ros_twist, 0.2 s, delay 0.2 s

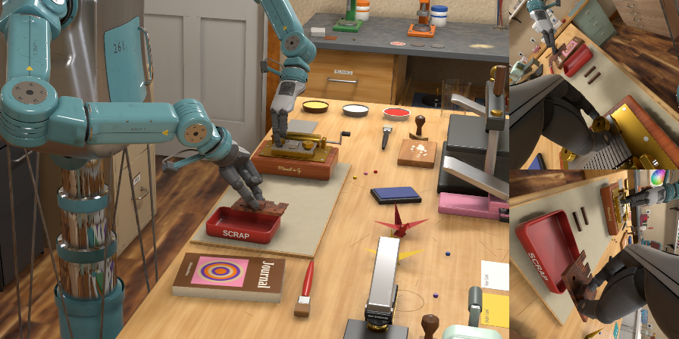R 490 -262 106, 57 -6 -82, 2 100 -6, 8, tips 16 30 124, 16 62 126, 7 45 63. L 446 139 91, 0 0 -100, -1 100 0, 13, tips 17 -28 124, 15 -67 125, 7 -45 69. Base. Camera 843 -1717 755, -22 90 -36, 97 25 2

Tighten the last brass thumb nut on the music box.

right_twist: {linear: {x: 0.000, y: 0.000, z: 0.000}, angular: {x: 0.00, y: 0.00, z: 0.00}}
right_gripper: {position: 0.000}
right_thumb: {thumb_x: 0.000, thumb_y: 0.000, thumb_z: 0.000}
right_index: {index_x: 0.000, index_y: 0.000, index_z: 0.000}
right_middle: {middle_x: 0.000, middle_y: 0.000, middle_z: 0.000}
left_twist: {linear: {x: 0.000, y: 0.000, z: 0.000}, angular: {x: 0.00, y: 0.00, z: 0.00}}
left_gripper: {position: 0.000}
left_thumb: {thumb_x: -0.006, thumb_y: 0.000, thumb_z: -0.001}
left_index: {index_x: 0.000, index_y: 0.000, index_z: 0.000}
left_middle: {middle_x: 0.000, middle_y: 0.000, middle_z: 0.000}
cmd_vel: {linear: {x: 0.000, y: 0.000}, angular: {z: 0.00}}
